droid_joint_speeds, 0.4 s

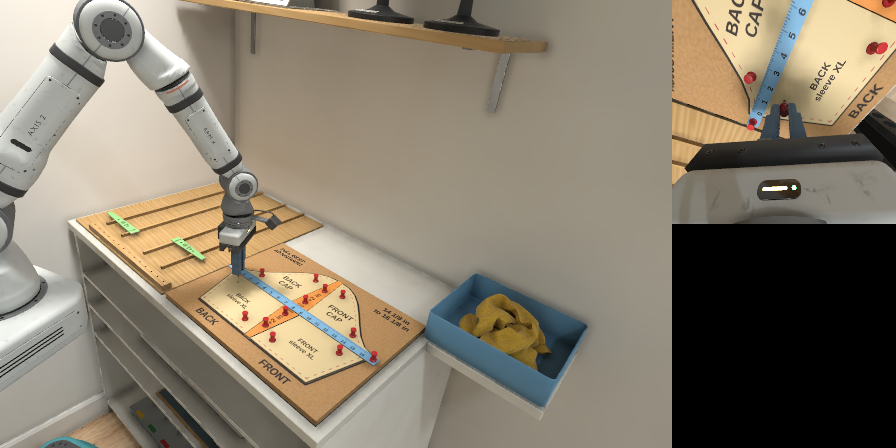R joints 39 32 117 0 30 41, 425 -293 61, 0 0 -100, -98 -18 0, 12. Torso joints 516. Base. Camera -355 -787 665, 85 28 -45, 36 -93 10

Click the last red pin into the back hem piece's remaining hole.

[0.00, 0.12, 0.00, 0.00, -0.12, 0.00, 1.00, 0.000, 0.000, 0.000, 0.000]
